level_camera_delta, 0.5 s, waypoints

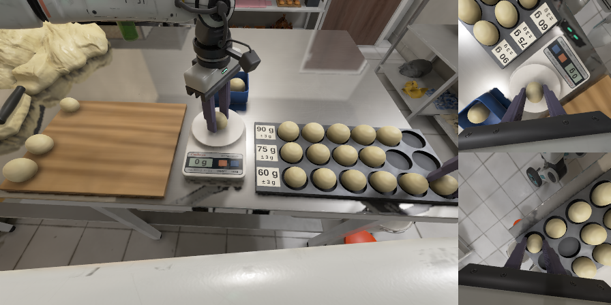R 496 391 179, 0 100 0, -66 0 75, 41. L -29 360 345, 0 100 0, -55 0 -84, 45. Base. Head -4 56. Camera 419, 0 83 56, 100 0 0

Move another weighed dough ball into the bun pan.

R500500500500500500523 L500500500500500500519 E500500
